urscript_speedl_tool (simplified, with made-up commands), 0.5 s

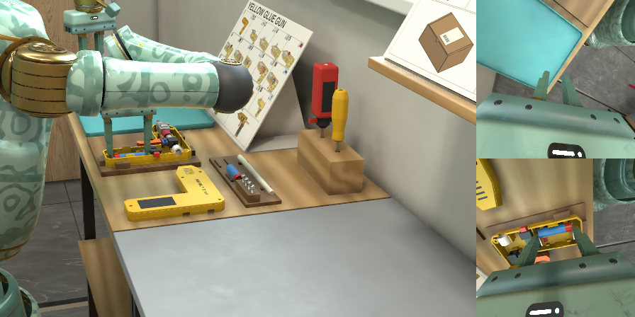R -218 572 1525, 0 100 0, -95 0 -30, 67. L -336 459 1796, 0 100 1, -81 0 -58, 25. Base. Camera 616, 1 36 93, 100 -2 0

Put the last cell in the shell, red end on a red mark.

right: speedl(in_tool([0.002, -0.001, -0.035, 0.00, 0.00, 0.01]), a=5)
right: rq_move(99)
left: speedl(in_tool([0.000, 0.000, 0.000, 0.00, 0.00, 0.00]), a=5)
left: rq_move(196)
set_base([0.000, 0.000, 0.000])
